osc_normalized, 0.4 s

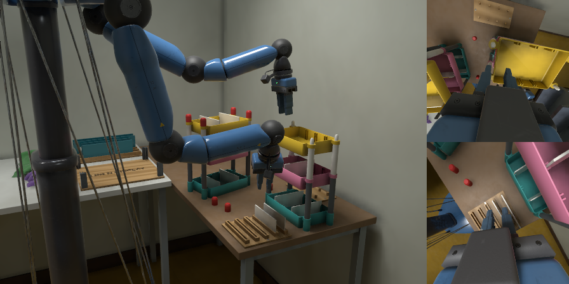R 512 -171 157, 15 39 -91, 93 -36 0, 20. L 683 -37 370, 10 -4 -99, -1 -100 4, 30. Base. Camera -144 -1189 636, 40 88 -27, 91 -42 -1

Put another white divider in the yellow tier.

[0.155, -0.088, -0.286, -0.017, 0.011, 0.413, 0.57, 0.000, 0.000, 0.000, 0.000, 0.000, 0.000, 0.36, 0.000, 0.000, 0.000]
